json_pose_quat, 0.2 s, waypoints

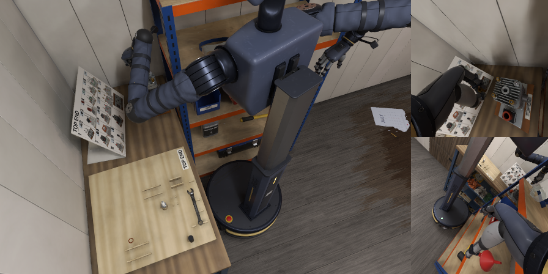R 18 -467 242, 0 0 -100, 13 99 0, 96, tips 15 -12 123, 21 106 124, 4 106 125, -13 107 122, -28 104 102. L 576 280 289, 0 1 -100, -88 -47 0, 2, tips 15 -37 123, 24 -56 126, 5 -53 124, -10 -42 56, -22 -42 51. Base. Camera -430 560 1135, 47 -30 -83, -59 -81 -4
{"right": {"position": [0.018, -0.467, 0.242], "rotation": [0.001, -0.066, -0.998, -0.001], "gripper": 0.096, "thumb": [0.015, -0.012, 0.123], "index": [0.021, 0.106, 0.124], "middle": [0.004, 0.106, 0.125], "ring": [-0.013, 0.107, 0.122], "little": [-0.028, 0.104, 0.102]}, "left": {"position": [0.576, 0.280, 0.289], "rotation": [0.003, -0.856, 0.517, 0.005], "gripper": 0.002, "thumb": [0.015, -0.037, 0.123], "index": [0.024, -0.056, 0.126], "middle": [0.005, -0.053, 0.124], "ring": [-0.010, -0.042, 0.056], "little": [-0.022, -0.042, 0.051]}, "base": [0.000, 0.000, 0.000]}

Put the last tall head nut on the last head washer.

{"left": {"position": [0.603, 0.241, 0.262], "rotation": [0.002, -0.825, 0.565, 0.001], "gripper": 0.000, "thumb": [0.017, -0.051, 0.118], "index": [0.022, -0.046, 0.122], "middle": [0.006, -0.048, 0.122], "little": [-0.021, -0.041, 0.051]}}
